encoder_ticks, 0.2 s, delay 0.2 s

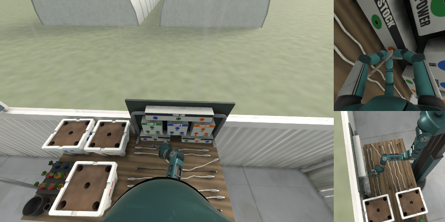R joints 18 -3 91 42 -72 22, 513 -38 843, 80 -6 -59, 23 -89 40, 16, tips 0 -15 155, 18 11 153, -11 6 151. Torso joints 759. Base. Camera 106 -8 1652, 67 -7 -74, -10 -100 0
2255,2017,3082,2531,1224,2299,16,0,-15,155,18,11,153,-11,6,151,759,0,0,2048

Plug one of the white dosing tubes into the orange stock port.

2251,2029,3071,2532,1228,2299,1,0,4,146,18,10,153,12,-7,136,759,0,0,2048
